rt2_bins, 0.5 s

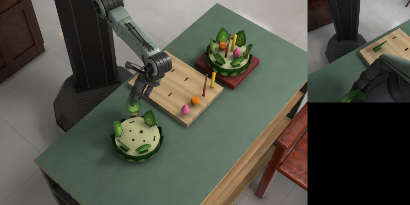R 583 93 125, 28 -50 -82, -81 33 -48, 3, tips 19 42 149, 31 63 150, 8 66 150, -14 52 68. Base. Camera 1549 -83 1480, -56 15 -81, 27 96 -1

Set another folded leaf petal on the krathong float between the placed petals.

0 148 114 128 127 160 177 255 128 128 128 128 128 128 128 128 128 128 128 128 128 128 128
